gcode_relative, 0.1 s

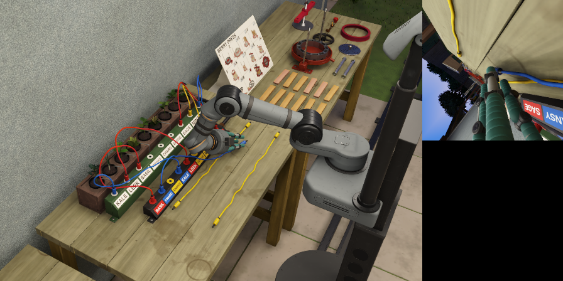R 509 -75 34, -23 -84 -50, 13 48 -87, 25. Base. Camera -121 1398 1417, 35 -67 -66, -87 -49 3

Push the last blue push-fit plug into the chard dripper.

G91 G1 X-0.9 Y-2.7 Z-4.1 A0.0 B0.0 C0.2 S24.5
